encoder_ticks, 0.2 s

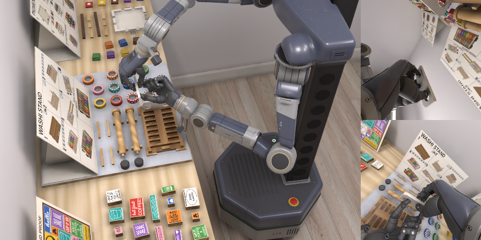R joints -9 98 -79 52 65 -86 55, 583 111 258, -13 0 -99, 99 9 -12, 3, tips 15 37 124, 23 54 126, 6 55 125, -10 40 61, -21 40 55. L joints 68 35 -96 102 29 12 -98, 574 109 236, 92 7 39, -8 100 0, 25, tips 15 -18 124, 15 -71 126, 6 -45 62, -10 -43 56, -22 -42 51. Torso joints 544. Base. Camera 567 1299 1476, -7 -64 -77, -99 13 -2
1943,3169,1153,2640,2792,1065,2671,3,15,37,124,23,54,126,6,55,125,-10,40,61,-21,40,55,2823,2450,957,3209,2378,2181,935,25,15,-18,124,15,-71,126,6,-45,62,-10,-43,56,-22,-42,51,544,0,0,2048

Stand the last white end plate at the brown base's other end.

1943,3169,1153,2641,2792,1065,2670,0,17,55,117,22,44,122,5,46,121,-10,41,58,-21,40,53,2831,2448,950,3215,2376,2180,935,28,15,-16,124,16,-74,126,6,-45,62,-10,-43,55,-22,-42,51,544,0,0,2048
